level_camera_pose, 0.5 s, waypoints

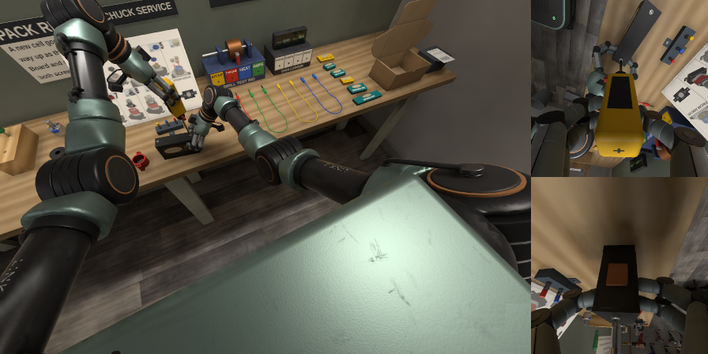R -292 594 496, -62 78 -9, 24 8 -97, 36, tips 0 -29 129, 12 25 131, -12 25 130. L -285 386 498, 27 93 25, -69 0 73, 36, tips 0 27 145, 12 -26 146, -12 -25 145. Base. Camera 650, 0 87 49, 100 0 0
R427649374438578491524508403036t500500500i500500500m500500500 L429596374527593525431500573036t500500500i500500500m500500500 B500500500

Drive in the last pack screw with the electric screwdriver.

R427649374438578491524508403021t500513495i500488495m500488494 L429594374524593528423500564021t500474490i500523492m500520493
